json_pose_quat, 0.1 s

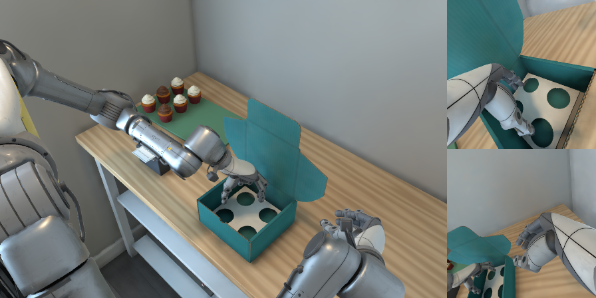R 574 -389 311, 4 85 -52, 98 -13 -14, 22, tips 15 32 134, 25 69 135, 6 70 135, -11 70 131. L 560 -86 95, -9 -6 -99, -94 34 7, 89, tips 10 2 134, 25 -103 135, 7 -103 135, -11 -43 71. Base. Camera 137 -692 966, 38 63 -67, 84 -54 -3
{"right": {"position": [0.574, -0.389, 0.311], "rotation": [0.366, -0.678, -0.549, -0.323], "gripper": 0.022, "thumb": [0.015, 0.032, 0.134], "index": [0.025, 0.069, 0.135], "middle": [0.006, 0.070, 0.135], "ring": [-0.011, 0.070, 0.131]}, "left": {"position": [0.560, -0.086, 0.095], "rotation": [0.054, 0.576, -0.816, -0.003], "gripper": 0.089, "thumb": [0.010, 0.002, 0.134], "index": [0.025, -0.103, 0.135], "middle": [0.007, -0.103, 0.135], "ring": [-0.011, -0.043, 0.071]}, "base": [0.000, 0.000, 0.000]}

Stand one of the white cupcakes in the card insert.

{"right": {"rotation": [0.366, -0.679, -0.549, -0.323], "thumb": [0.016, 0.032, 0.134], "middle": [0.006, 0.069, 0.135]}, "left": {"position": [0.546, -0.052, 0.137], "rotation": [0.054, 0.638, -0.768, 0.000], "gripper": 0.075, "thumb": [0.012, -0.008, 0.134], "index": [0.025, -0.098, 0.135], "middle": [0.007, -0.098, 0.135]}}
